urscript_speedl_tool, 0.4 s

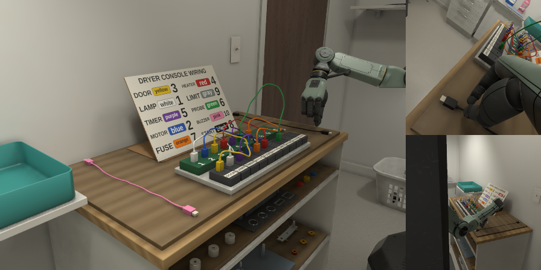R 441 358 1230, 8 100 -6, -59 0 -81, 0, tips 20 45 149, 22 67 151, 8 53 90, -13 48 80. Base. Camera 1267, 0 32 95, 100 0 0

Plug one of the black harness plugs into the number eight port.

speedl(in_tool([0.013, 0.002, 0.057, 0.01, 0.00, -0.05]), a=5)
rq_move(255)
set_thumb([0.000, 0.000, 0.000])
set_index([0.000, 0.000, 0.000])
set_middle([0.000, 0.000, 0.000])
set_ring([0.000, 0.000, 0.000])
set_base([0.000, 0.000, 0.000])
